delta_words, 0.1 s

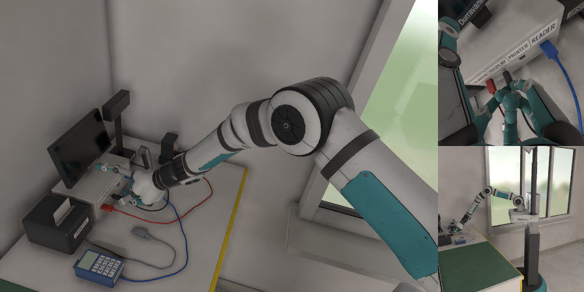R -181 712 649, -70 70 18, 67 72 -17, 85, tips 0 -114 131, 6 3 145, -9 -13 115, 13 -18 89, -11 5 146. Base. Camera 762, 8 60 79, 99 -13 0

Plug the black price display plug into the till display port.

R left 9 up 2 away 3 tipaway 0 open 2t500501500i494495498m498497494r499501504l507492498 B500500500
